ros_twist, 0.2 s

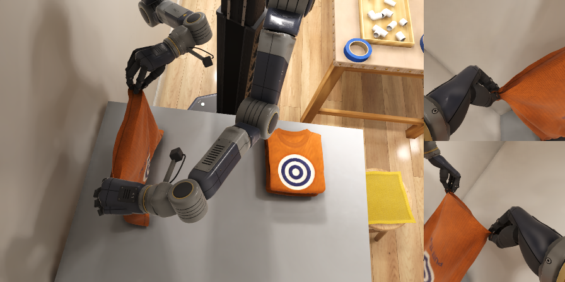R 386 -56 1154, 70 -24 -68, 64 -22 74, 0, tips 13 37 125, 21 51 126, 2 52 126, -12 48 122, -28 49 109. L 657 68 1150, 22 -47 -85, -36 77 -52, 0, tips 13 -38 124, 21 -50 125, 5 -49 125, -13 -47 121, -28 -49 109. Base. Camera 666 375 1890, -32 -22 -92, -53 85 -1

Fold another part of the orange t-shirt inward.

right_twist: {linear: {x: -0.024, y: 0.056, z: -0.046}, angular: {x: 0.06, y: 0.08, z: 0.08}}
right_gripper: {position: 0.000}
right_thumb: {thumb_x: 0.000, thumb_y: 0.000, thumb_z: 0.000}
right_index: {index_x: 0.000, index_y: 0.000, index_z: 0.000}
right_middle: {middle_x: 0.000, middle_y: 0.000, middle_z: 0.000}
right_ring: {ring_x: 0.000, ring_y: 0.000, ring_z: 0.000}
right_little: {little_x: 0.000, little_y: 0.000, little_z: 0.000}
left_twist: {linear: {x: -0.026, y: 0.056, z: -0.050}, angular: {x: 0.07, y: 0.03, z: 0.00}}
left_gripper: {position: 0.000}
left_thumb: {thumb_x: 0.000, thumb_y: 0.000, thumb_z: 0.000}
left_index: {index_x: 0.000, index_y: 0.000, index_z: 0.000}
left_middle: {middle_x: 0.000, middle_y: 0.000, middle_z: 0.000}
left_ring: {ring_x: 0.000, ring_y: 0.000, ring_z: 0.000}
left_little: {little_x: 0.000, little_y: 0.000, little_z: 0.000}
cmd_vel: {linear: {x: 0.000, y: 0.000}, angular: {z: 0.00}}
